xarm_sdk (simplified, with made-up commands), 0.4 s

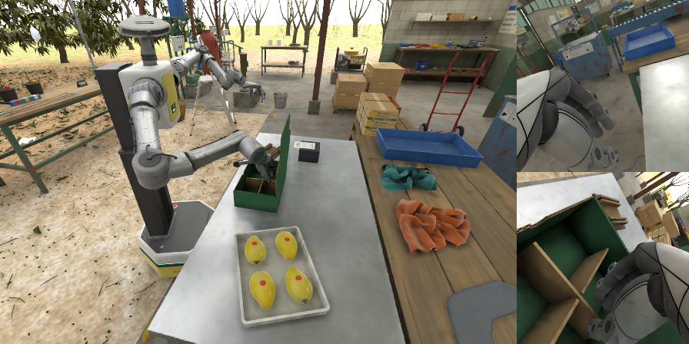R 577 -380 76, 34 -5 -94, 21 98 2, 20, tips 16 32 134, 25 69 135, 7 68 135, -11 43 71. L 593 304 219, 27 -24 -93, -96 -8 -26, 20, tips 15 -32 135, 25 -69 135, 6 -69 135, -11 -43 71. Base. Camera 456 -1252 679, 7 83 -55, 100 -9 -1
right.set_servo_cartesian([576.7, -380.4, 75.9, 178.7, 20.1, 167.2])
right.set_gripper_position(167)
right.move_thumb(15.6, 32.2, 133.9)
right.move_index(25.2, 69.2, 134.9)
right.move_middle(6.7, 68.3, 135.0)
right.move_ring(-10.9, 43.3, 71.0)
left.set_servo_cartesian([593.4, 304.4, 219.4, -164.6, -14.6, -89.0])
left.set_gripper_position(167)
left.move_thumb(15.5, -32.0, 134.5)
left.move_index(25.5, -68.7, 135.4)
left.move_middle(6.5, -68.5, 135.0)
left.move_ring(-10.8, -43.4, 71.2)
base.move(0.0, 0.0, 0.0)

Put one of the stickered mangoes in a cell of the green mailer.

right.set_servo_cartesian([576.5, -380.3, 118.6, 178.6, 20.0, 167.2])
right.set_gripper_position(166)
right.move_thumb(16.0, 32.2, 133.7)
right.move_index(25.2, 69.8, 134.9)
right.move_middle(6.7, 68.2, 135.2)
right.move_ring(-11.0, 43.2, 71.0)
left.set_servo_cartesian([593.5, 304.6, 219.2, -164.6, -14.7, -89.0])
left.set_gripper_position(170)
left.move_thumb(15.9, -32.0, 133.6)
left.move_middle(6.4, -68.5, 135.0)
left.move_ring(-10.8, -43.4, 71.1)
